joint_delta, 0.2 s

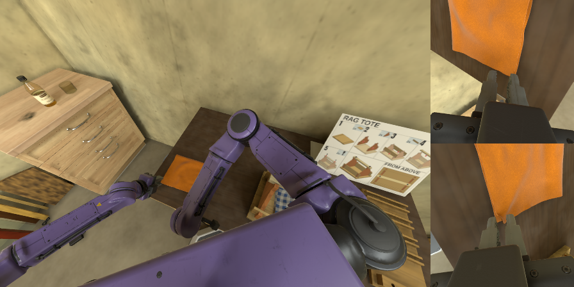R joints 89 -6 53 116 -81 -111 116, 294 -24 39, 44 -34 -83, 64 -53 55, 14. L joints 41 67 103 125 -130 -51 -44, 439 161 48, 46 -35 -82, -63 52 -58, 18. Torso joints 826. Base. Head -17 55. Camera 119 -21 712, 55 -17 -82, -30 -95 0

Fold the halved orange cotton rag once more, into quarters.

R490587549533469551413500 L506477530542538382616520 B500500500 E500500
